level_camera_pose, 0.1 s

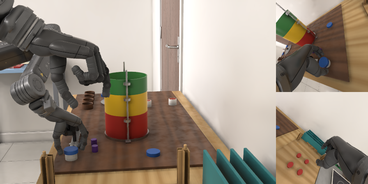R -90 155 615, 25 97 6, 93 -26 25, 28, tips 15 17 124, 15 77 126, 7 44 74, -10 40 66, -22 39 59. L -208 410 992, 0 100 3, -82 2 -57, 51, tips 15 -14 124, 24 -80 126, 6 -80 126, -10 -40 62, -22 -40 57. Base. Camera 456, 0 24 97, 100 2 0
R477539404525597506593474525028t500500500i500500500m500500500r500500500l500500500 L448603498500600503418502443051t500500500i500500500m500500500r500500500l500500500 B500500500

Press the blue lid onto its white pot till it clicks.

R478539404525597506593474525028 L449599499500600502418501443051r500500501l500500502
